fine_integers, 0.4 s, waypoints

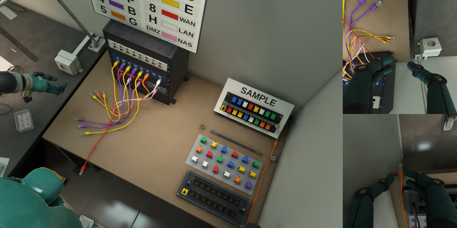R 315 -639 48, 0 -10 -99, 6 99 -10, 25, tips 0 -21 145, 12 21 146, -12 21 146. L 502 253 197, 62 -12 -78, 19 98 1, 31, tips 0 25 146, 12 -23 147, -12 -23 146. Base. Camera 162 -394 1171, 40 17 -90, 46 -89 3
31514,-63866,4824,903,31336,-1618,2504,0,-2137,14540,1151,2078,14649,-1152,2076,14636,50208,25316,19653,2439,24502,-755,3099,0,2484,14559,1151,-2307,14651,-1151,-2344,14649,0,0,0

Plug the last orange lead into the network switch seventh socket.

31056,-64000,3756,660,31386,-1428,1780,0,-1580,14389,1152,1678,14549,-1151,1726,14536,50198,25280,19634,2440,24506,-751,3122,0,2480,14565,1152,-2368,14637,-1152,-2277,14626,9,-8,0
